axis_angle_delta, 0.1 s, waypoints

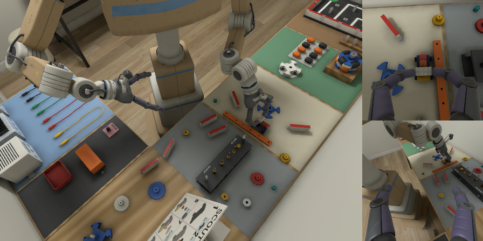R 304 -117 239, -15 82 -55, 98 8 -16, 126, tips 0 -74 146, 0 74 147. L 428 268 46, 45 26 -85, 50 -87 0, 32, tips 0 27 130, 0 -22 131. Base. Camera 830 -109 865, -52 7 -85, 26 96 -8

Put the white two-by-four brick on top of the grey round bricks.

right position: 0.0 0.0 0.0; rotation: -0.59 -0.81 0.01 0.1
left position: 0.0 0.0 0.4; rotation: 0.15 -0.37 -0.92 0.9; gripper: 3.7; thumb: 0.0 0.4 0.0; index: 0.0 -0.2 0.0
base: 0.0 0.0 0.0
